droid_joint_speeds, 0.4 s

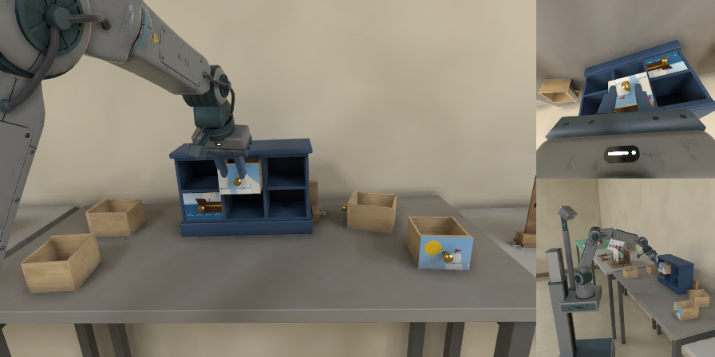R joints 39 21 43 95 -14 41 2, 652 -26 202, 50 8 -86, -9 100 4, 32. Torso joints 429. Base. Camera -3 -377 416, 88 36 -30, 36 -93 -5

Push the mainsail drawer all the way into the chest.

[0.01, 0.28, 0.13, -0.19, -0.06, -0.10, -0.44, 0.70, 0.001, 0.000, 0.000, 0.000]
